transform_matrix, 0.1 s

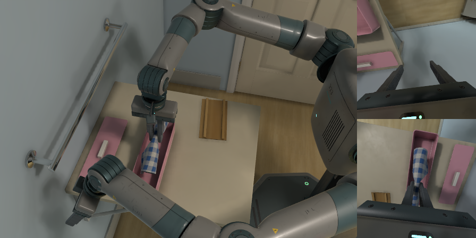R 649 -37 111, 0 0 -100, 97 -24 0, 17. L 873 188 94, 46 -12 -88, 24 97 0, 92. Base. Camera 616 648 1057, -3 -62 -78, -100 3 2
right matrix: 0.236 0.972 0.003 0.649 0.972 -0.236 -0.001 -0.037 0.000 0.003 -1.000 0.111; gripper: 0.017
left matrix: -0.856 0.244 0.456 0.873 0.214 0.970 -0.117 0.188 -0.471 -0.003 -0.882 0.094; gripper: 0.092
base: 0.000 0.000 0.000

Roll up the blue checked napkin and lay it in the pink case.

right matrix: 0.236 0.972 -0.001 0.646 0.972 -0.236 -0.002 -0.050 -0.002 -0.001 -1.000 0.111; gripper: 0.011
left matrix: -0.856 0.244 0.456 0.873 0.214 0.970 -0.117 0.188 -0.471 -0.002 -0.882 0.094
